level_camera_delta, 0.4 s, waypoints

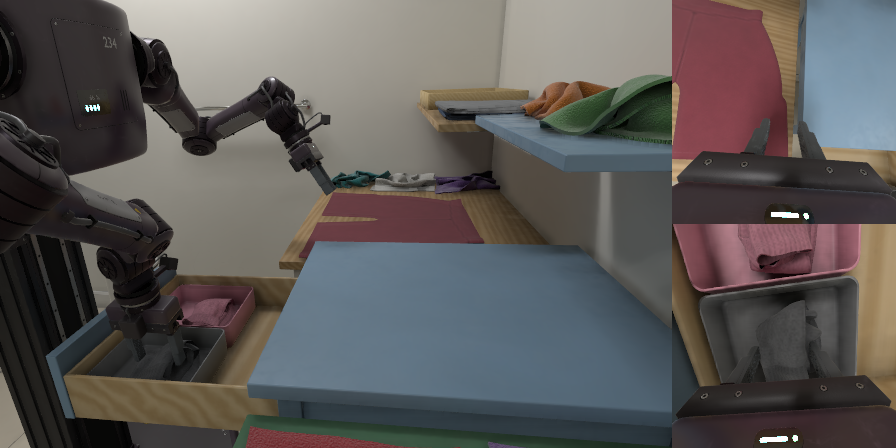R -340 459 621, 2 99 12, 98 0 -17, 70. L -27 251 988, 52 83 -19, -14 -14 -98, 40. Base. Camera 510, -1 33 94, 100 4 0

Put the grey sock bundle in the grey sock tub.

R522404497500500500500 L500500500500500500500
